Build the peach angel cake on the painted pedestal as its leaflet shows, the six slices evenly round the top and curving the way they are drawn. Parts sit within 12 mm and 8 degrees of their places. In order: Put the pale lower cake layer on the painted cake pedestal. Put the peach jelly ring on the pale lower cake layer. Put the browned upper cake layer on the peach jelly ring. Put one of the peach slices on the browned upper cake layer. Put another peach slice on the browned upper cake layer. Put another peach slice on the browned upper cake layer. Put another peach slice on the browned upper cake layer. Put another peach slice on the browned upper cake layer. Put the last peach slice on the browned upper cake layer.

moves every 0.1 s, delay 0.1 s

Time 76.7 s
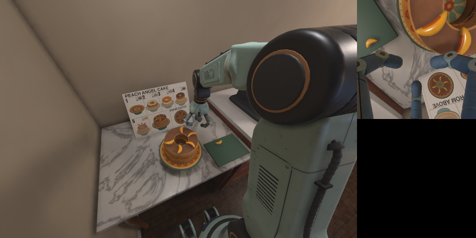C544 R530619363499600499423500564047t500468632i527516632m473516632e542518285

R544528501500534499500
R541531499501534499500
R539533497501534499500
R537536495500534499500
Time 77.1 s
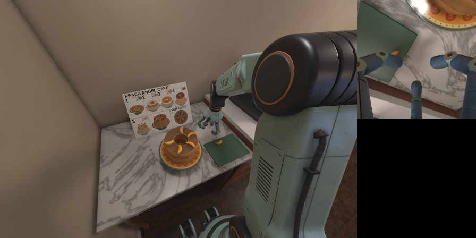C544 R549631363500600500465500594047t500468632i527516632m473516632e546520290

R535537494500534500500
R531536493500534500500
R528534492500533499500
R521528494500524499500
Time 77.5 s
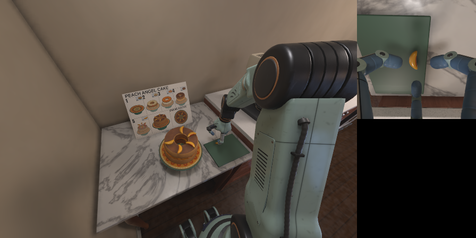C544 R564647360499600500516501599047t500468632i527516632m473516632e551524298

R514521495501513499500
R507511497501505499500
hold
R500500500500500500500
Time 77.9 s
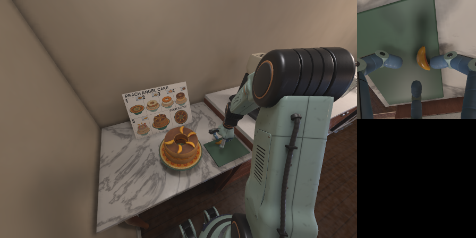C544 R569655358500600500534500594047t500468632i527516632m473516632e554527302

hold
R500501501
R501507503
R501514506500499500500
R501516507
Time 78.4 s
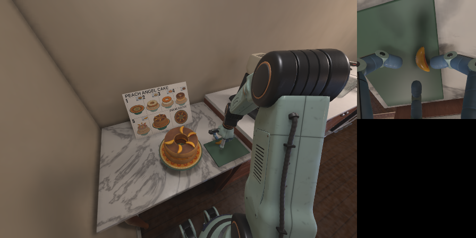C544 R570657359500600500534500594047t500468632i527516632m473516632e554528304

R500514505
R500510502
R500505500
R500502500
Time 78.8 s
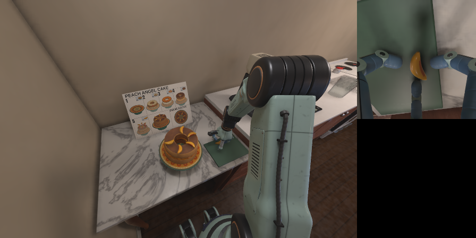C544 R570662361500600500533500594047t500468632i527516632m473516632e555532308

R500501500
Rm500500501
Ri501500501
Rt500505501i496497501m504497501
Rt500511500i490494500m510494500
Ri490494500m510494500
Rt500512500i489494500m510494500
